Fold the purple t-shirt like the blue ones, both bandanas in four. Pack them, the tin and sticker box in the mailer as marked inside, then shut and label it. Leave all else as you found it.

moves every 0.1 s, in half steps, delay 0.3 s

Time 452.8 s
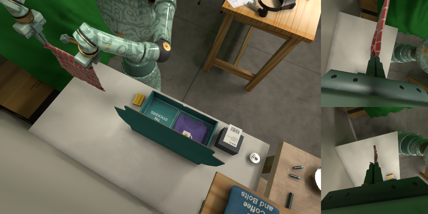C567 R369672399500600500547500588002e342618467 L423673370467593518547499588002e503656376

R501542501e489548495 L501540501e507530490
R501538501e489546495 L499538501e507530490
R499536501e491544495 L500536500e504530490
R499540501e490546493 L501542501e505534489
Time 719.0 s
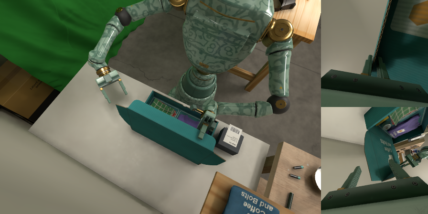C567 R451709347548542423585500553081e453682457 L543691292456459420480591465014e635689333

L500506497490500504500
L501504499496500502521
L501504499
hold
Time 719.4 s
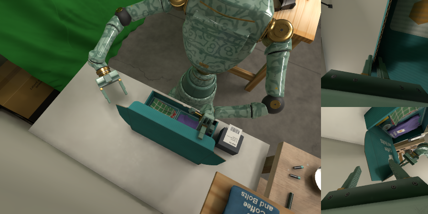C567 R451709347548542423585500553081e453682457 L542692292459448425475586455014e632692334

hold
L500504497500498500524
hold
hold
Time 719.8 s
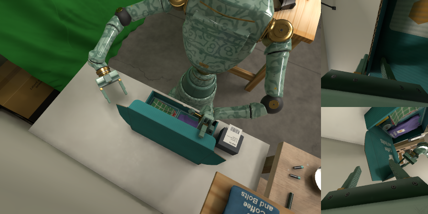C567 R451709347548542423585500553081e453682457 L542692292459447426474585453036e632692334

L501502499
L501502499501500499520
hold
L501500499500498500500
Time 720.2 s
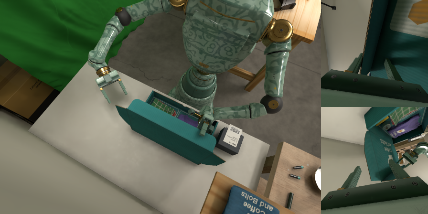C567 R451710347548542423585500553081e453682457 L542693292460447426474585453060e631693334

hold
hold
L504498504504500498500
L507494510510500496500e515486493
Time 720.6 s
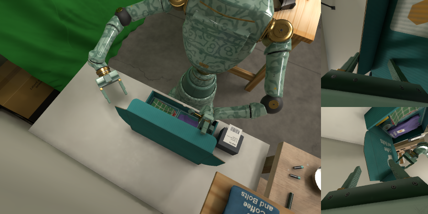C567 R451710347548542423585500553081e453682457 L542693292460447425475585453081e631692334

L515490519517500491500e528480491
L522488529522498488500e539482493
L532488539525500488500e548484496
L538490544525500488500e551486499
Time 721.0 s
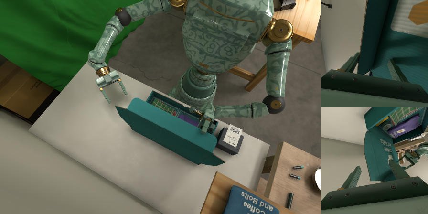C567 R451710347548542423585500553081e453682457 L543692293458452423477588458080e633691334

L542492540525500485500
L542496532525500488500
L536500518525504497500
L528504505526508505500
